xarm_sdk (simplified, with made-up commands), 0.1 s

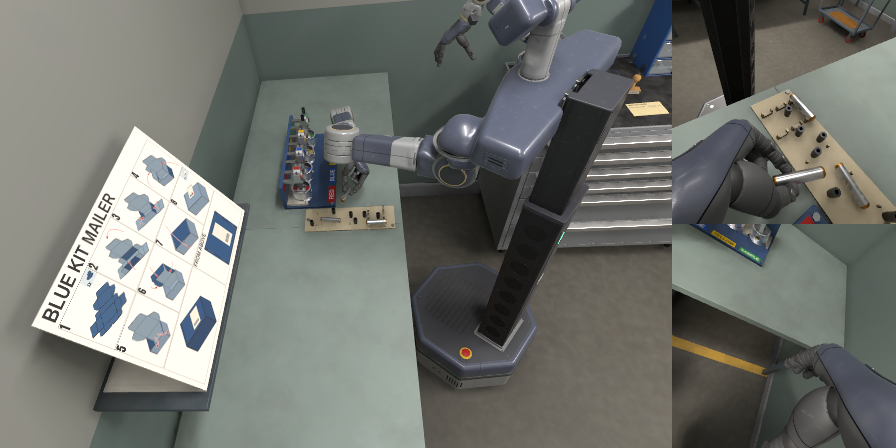R 421 -367 242, -24 -11 -97, 87 41 -26, 96, tips 15 -12 123, 21 106 124, 4 106 125, -13 107 122, -28 104 102. L 441 224 56, -1 68 -73, 91 31 28, 2, tips 15 -34 124, 16 -58 125, 7 -45 63, -10 -42 56, -22 -42 51. Base. Camera -249 936 1074, 47 -43 -77, -75 -66 -9
right.set_servo_cartesian([421.3, -367.2, 242.2, -165.0, -0.1, 115.1])
right.set_gripper_position(850)
right.move_thumb(15.0, -12.0, 123.1)
right.move_index(21.1, 105.7, 124.2)
right.move_middle(4.0, 106.3, 125.3)
right.move_ring(-12.5, 106.7, 121.6)
right.move_little(-28.2, 104.4, 102.2)
left.set_servo_cartesian([440.7, 224.4, 56.2, 158.7, -38.5, 122.7])
left.set_gripper_position(20)
left.move_thumb(15.1, -34.4, 124.3)
left.move_index(15.7, -58.5, 125.4)
left.move_middle(6.5, -44.9, 62.5)
left.move_ring(-9.7, -42.5, 56.1)
left.move_little(-22.0, -41.9, 51.2)
base.move(0.0, 0.0, 0.0)

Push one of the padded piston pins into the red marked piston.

right.set_servo_cartesian([421.3, -366.9, 242.3, -164.9, 0.0, 115.1])
left.set_servo_cartesian([453.2, 227.1, 55.8, 156.2, -37.0, 108.8])
left.set_gripper_position(0)
left.move_thumb(16.2, -50.9, 118.4)
left.move_index(18.5, -42.6, 119.6)
left.move_middle(6.4, -45.1, 63.1)
left.move_ring(-9.8, -42.7, 55.8)
left.move_little(-21.7, -41.9, 51.2)
base.move(-0.1, 0.1, 0.0)
